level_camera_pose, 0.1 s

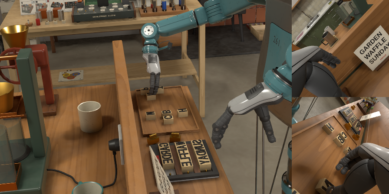R -13 794 1681, -13 99 0, 9 1 -100, 40, tips 15 19 125, 21 74 126, 4 75 126. L 186 541 867, 0 100 0, 100 0 2, 96, tips 15 12 123, 21 -106 124, 4 -106 125. Base. Camera 853, -2 44 90, 100 5 0
R497699670487599500509501400040t500500500i500500500m500500500 L547635467500600500600500502096t500500500i500500500m500500500 B500500500

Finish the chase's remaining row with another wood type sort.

R496700673487599499515501401040i500499500m500501500
